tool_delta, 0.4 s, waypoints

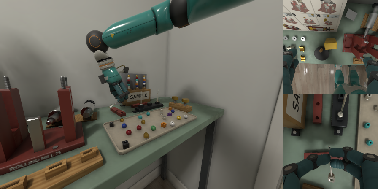R -90 104 409, 26 93 25, 67 1 -74, 0, tips 0 -9 129, 12 6 131, -12 6 131. L -421 -135 124, 0 100 0, 83 0 56, 126, tips 0 75 145, 12 -74 147, -12 -74 147. Base. Head -34 10. Camera 944, 0 18 98, 100 0 0

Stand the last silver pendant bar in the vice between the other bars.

R536519452540470488500t500502499i500498500m500499499 L500500500 B500500500
